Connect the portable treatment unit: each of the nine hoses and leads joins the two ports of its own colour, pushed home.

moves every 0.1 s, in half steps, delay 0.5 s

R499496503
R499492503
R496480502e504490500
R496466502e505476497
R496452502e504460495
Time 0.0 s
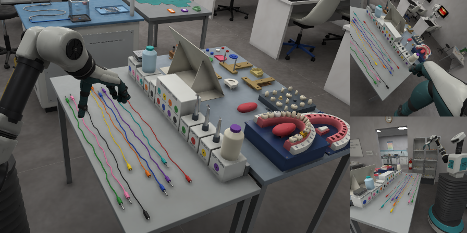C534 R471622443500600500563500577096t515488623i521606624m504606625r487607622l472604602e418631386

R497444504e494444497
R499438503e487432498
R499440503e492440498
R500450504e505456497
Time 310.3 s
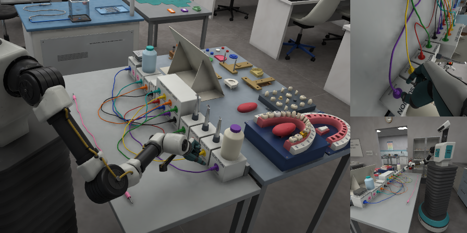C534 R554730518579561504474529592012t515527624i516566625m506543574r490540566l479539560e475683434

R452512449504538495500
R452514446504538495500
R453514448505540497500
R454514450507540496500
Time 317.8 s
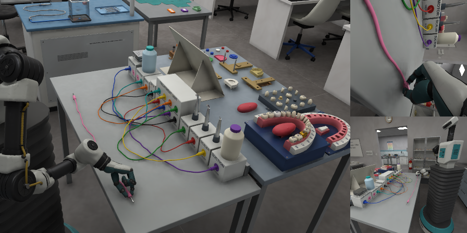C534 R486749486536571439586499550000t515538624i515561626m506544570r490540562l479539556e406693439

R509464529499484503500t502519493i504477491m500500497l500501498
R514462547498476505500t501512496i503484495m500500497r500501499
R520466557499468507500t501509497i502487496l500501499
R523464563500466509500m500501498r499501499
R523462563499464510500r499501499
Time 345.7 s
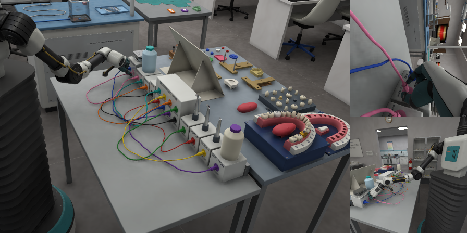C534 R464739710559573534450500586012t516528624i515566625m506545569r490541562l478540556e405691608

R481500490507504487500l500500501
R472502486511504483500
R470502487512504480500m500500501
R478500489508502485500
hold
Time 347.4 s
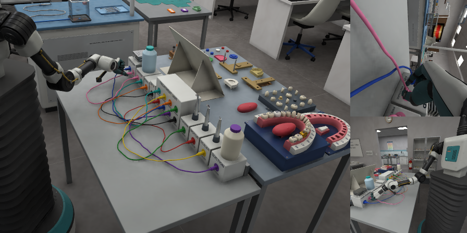C534 R458740707569562537452501588001t515534624i516557625m506543574r490540566l478539560e397698602

R512490505m500500497r500500497
R515490508i504478489m500500497r500500497l500500498
R520488507t502521491i504478490m500500497r500500497l500500498
R523488508t502520492i504479491m500500497l500500498
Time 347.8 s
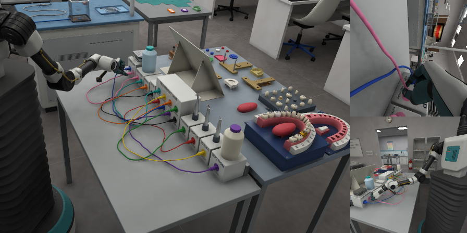C534 R459740708569562537452500588000t516537623i517554625m506543572r490541565l479539558e398697602

R525490512t501519492i503480491m500500497r500501497l500501498
R528490514t501519493m500500497l500501498
R533490514503502496500t500517493i503482492m500500497r500501498l500501498
R529490512t500516494i503483493m500501498r500501498
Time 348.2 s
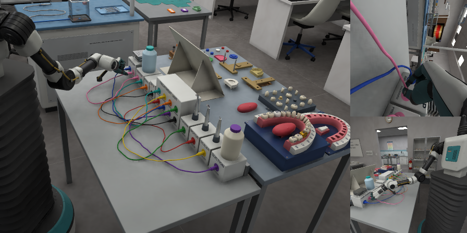C534 R459739708569563537452500588000t517538623i517554625m506544568r490540561l479540555e399697603

R524490510t500515494i501484493l500501499
Rm500501499r500501499
Rt499515495r499501499
Rt499516494i501482492
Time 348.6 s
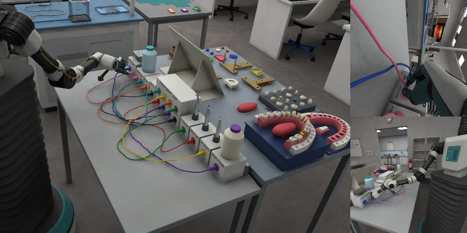C534 R461739709568563537452500588000t517538623i517554625m507544565r490541558l478541552e400696604

Rt499517494i501481492
R517490507
R514492504
R508492502t500516494i502482492
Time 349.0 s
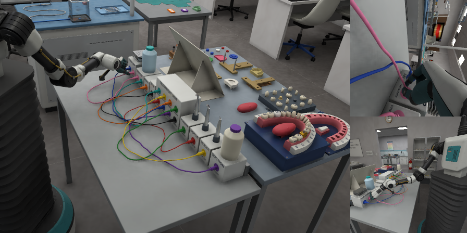C534 R462739710568563537453500588000t518538623i519555625m507545563r490543556l478542551e401694606

R500494500t500515495i502483493
R495496498i501484493
R494496497t498509497i499489495m500499503r500500502l500499501
Rt500500499i500500499m500499507r500499503l501499502
Rt499493501i498508500m500500507r501498508l501498507
Rt499492501i498508500m500500504r500499505
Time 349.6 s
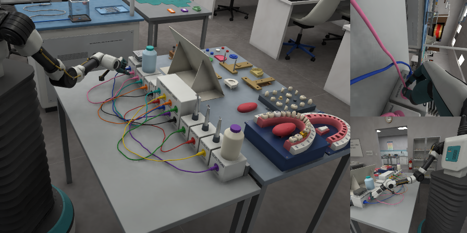C534 R462739709569563537453500588000t517538623i518555625m507545563r489543556l478542551e400695605

R497496499t499493501i499508500m500500502
Rt500497500i500503500m500500502r500500502l500499502
Rl500500501
R496492497t500494500i499506500m500500502r500500502l500500501
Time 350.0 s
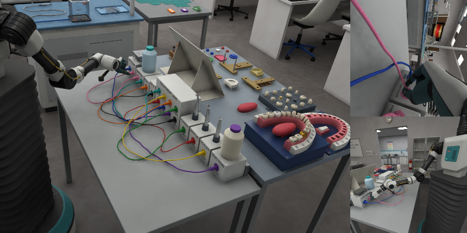C534 R461739709569562537453500588000t516538623i517556625m507544566r489542558l478541552e399696604

R490476494t500482500i499518500m500500502r500500502
R480456488500498500500t500479500i500520500
R470436473503496501500m499500502
R465432453503496501500
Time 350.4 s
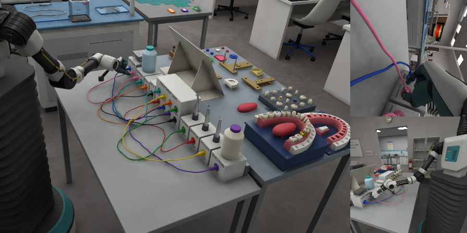C534 R461739709570562537453500588009t515530624i515564625m507544571r490541563l478539558e399696604

R464444429500498500500i500502500
R463456415
R467450418498502501500
R471434429
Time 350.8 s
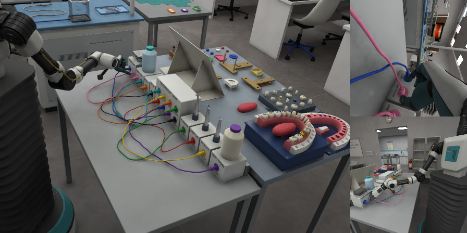C534 R459733708569562538452500588036t515512624i515582625m507544573r490541566l478539559e398699600

R469432439
R468444445499502498500
R471462452
R478480464
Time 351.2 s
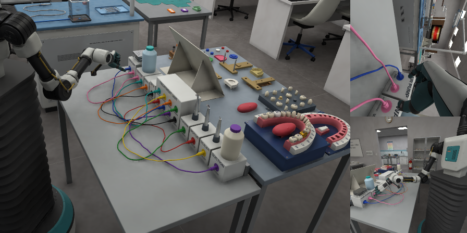C534 R452723693568562539451499587042t515508624i515585625m506544574r490541566l478539559e396705584

R489492479
hold
hold
hold
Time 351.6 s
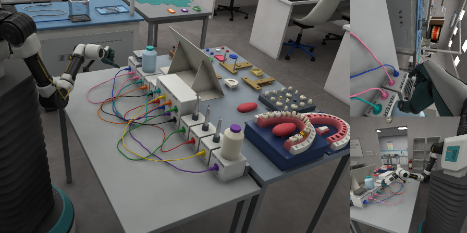C534 R447711682569562538452499588042t515508624i515585625m506544574r490541566l478539559e395706576

R496496502
hold
hold
hold
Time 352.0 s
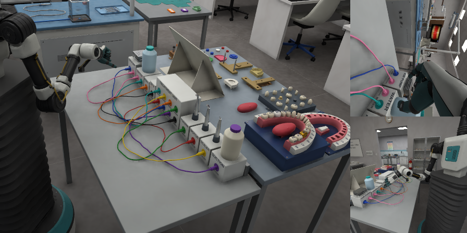C534 R444709676569562538452500588042t515508624i515585625m506544574r490541566l478539559e395707571

hold
hold
hold
hold
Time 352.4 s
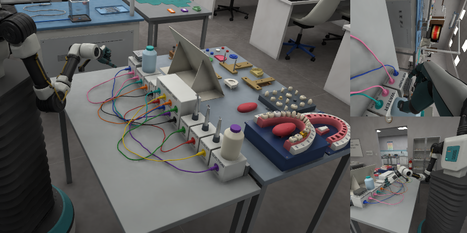C534 R444709677569562538452500588042t515508624i515585625m506544574r490541566l478539559e394707572

hold
hold
hold
hold
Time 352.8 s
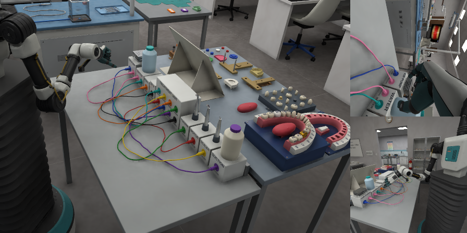C534 R444709677569562538452500588042t515508624i515585625m506544574r490541566l478539559e394707572

hold
hold
hold
hold
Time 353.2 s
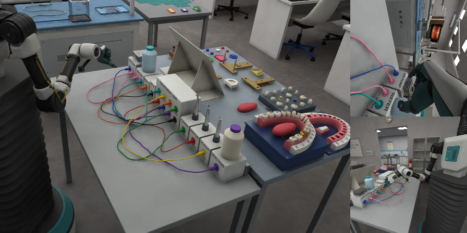C534 R444709677569562538452500588042t515508624i515585625m506544574r490541566l478539559e394707572

done
